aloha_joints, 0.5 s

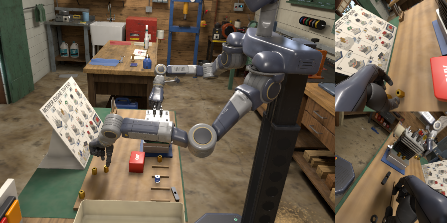R joints 73 61 -86 81 98 -80 -78, 435 -294 63, -1 1 -100, 14 99 1, 17, tips 17 25 106, 17 69 108, 7 43 74, -10 41 66, -21 39 59. L joints 30 62 -61 46 80 -65 -54, 645 192 65, 0 0 -100, -55 83 0, 18, tips 15 -23 124, 15 -70 125, 6 -44 74, -10 -40 66, -21 -39 60. Torso joints 642. Base. Camera 456 1158 722, -4 -91 -41, -100 2 6
[0.523, 1.089, -1.057, 0.799, 1.393, -1.143, -0.950, 0.19, 0.015, -0.023, 0.124, 0.015, -0.070, 0.125, 0.006, -0.044, 0.074, -0.010, -0.040, 0.066, -0.021, -0.039, 0.060, 1.279, 1.066, -1.508, 1.420, 1.702, -1.395, -1.361, 0.18, 0.017, 0.025, 0.106, 0.017, 0.069, 0.108, 0.007, 0.043, 0.074, -0.010, 0.041, 0.066, -0.021, 0.039, 0.059, 0.642, 0.000, 0.000, 0.000]

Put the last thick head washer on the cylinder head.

[0.523, 1.088, -1.057, 0.799, 1.393, -1.143, -0.950, 0.19, 0.015, -0.023, 0.124, 0.015, -0.070, 0.125, 0.006, -0.044, 0.074, -0.010, -0.040, 0.066, -0.021, -0.039, 0.060, 1.253, 1.055, -1.537, 1.232, 1.723, -1.456, -1.648, 0.17, 0.017, 0.025, 0.106, 0.017, 0.069, 0.107, 0.007, 0.043, 0.075, -0.010, 0.041, 0.066, -0.021, 0.039, 0.059, 0.642, 0.000, 0.000, 0.000]
